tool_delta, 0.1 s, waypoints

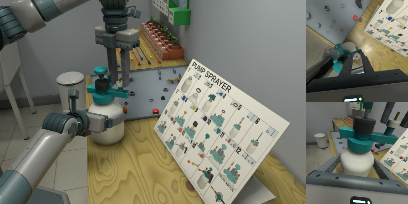R -167 500 755, 28 42 87, 95 0 -31, 117. L -106 360 735, 0 100 0, 86 0 -51, 33. Base. Camera 593, 0 51 86, 100 0 0

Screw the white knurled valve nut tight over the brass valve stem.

R500500500501500500490 L500500501500500475486 B500500500
